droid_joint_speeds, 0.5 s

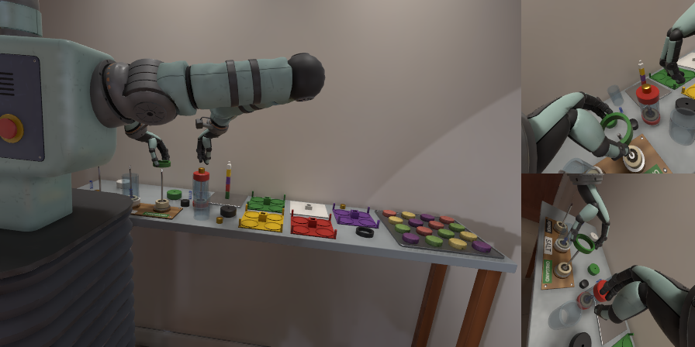R joints 52 99 -57 136 91 -46 31, 369 -255 1046, 0 0 -100, 77 64 0, 16, tips 12 25 104, 20 54 105, 5 54 105. L joints 95 25 -90 117 68 -87 157, 380 -107 1025, -1 -38 -93, -100 0 1, 51, tips 13 -6 105, 20 -69 105, 5 -69 105. Torso joints 318. Base. Camera -522 -515 1244, 97 9 -24, 11 -99 8

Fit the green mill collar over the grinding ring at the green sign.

[0.00, -0.01, 0.00, 0.00, -0.01, 0.00, 0.01, 0.80, 0.000, 0.000, 0.000, 0.000, 0.000, 0.000, 0.000, 0.000, 0.000, -0.20, -0.14, -0.19, -0.13, -0.32, 0.02, 0.07, 0.56, -0.003, -0.002, 0.000, 0.000, 0.000, 0.000, 0.002, 0.002, -0.001, 0.001, 0.000, 0.000, 0.000]
